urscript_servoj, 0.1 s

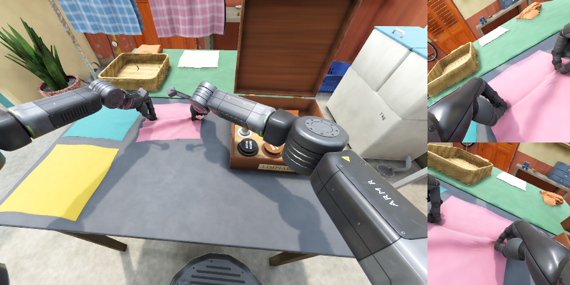R joints 88 -6 -88 50 53 -55 71, 657 145 815, 0 28 -96, 100 1 0, 0, tips 15 52 123, 15 66 125, 7 46 64, -10 43 56, -22 42 51. L joints 95 52 -99 76 81 -39 33, 658 320 814, 3 -19 -98, -100 0 -3, 0, tips 16 -39 122, 24 -44 123, 5 -39 121, -10 -43 56, -22 -42 51. Torso joints 203. Base. Head 5 42. Camera 143 10 1283, 64 6 -76, 9 -100 -1
servoj([1.5334, -0.1050, -1.5307, 0.8784, 0.9319, -0.9561, 1.2360]) # right
rq_move(255) # right
set_thumb([0.015, 0.052, 0.123]) # right
set_index([0.015, 0.066, 0.125]) # right
set_middle([0.007, 0.046, 0.064]) # right
set_ring([-0.010, 0.043, 0.056]) # right
set_little([-0.022, 0.042, 0.051]) # right
servoj([1.6530, 0.9081, -1.7314, 1.3181, 1.4055, -0.6789, 0.5763]) # left
rq_move(255) # left
set_thumb([0.016, -0.039, 0.122]) # left
set_index([0.024, -0.044, 0.123]) # left
set_middle([0.005, -0.039, 0.121]) # left
set_ring([-0.010, -0.043, 0.056]) # left
set_little([-0.022, -0.042, 0.051]) # left
set_torso([0.203])
set_base([0.000, 0.000, 0.0000])
set_head([0.0862, 0.7347])

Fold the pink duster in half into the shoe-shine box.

servoj([1.5309, -0.1054, -1.5317, 0.8769, 0.9350, -0.9589, 1.2348]) # right
rq_move(254) # right
set_thumb([0.018, 0.071, 0.113]) # right
set_index([0.019, 0.043, 0.117]) # right
set_middle([0.007, 0.045, 0.063]) # right
set_little([-0.021, 0.042, 0.051]) # right
servoj([1.6654, 0.9222, -1.7103, 1.3235, 1.4504, -0.7049, 0.5476]) # left
set_thumb([0.017, -0.051, 0.118]) # left
set_index([0.020, -0.038, 0.120]) # left
set_middle([0.005, -0.038, 0.120]) # left
set_ring([-0.010, -0.043, 0.055]) # left
set_little([-0.021, -0.042, 0.051]) # left
set_base([0.000, 0.000, 0.0001])
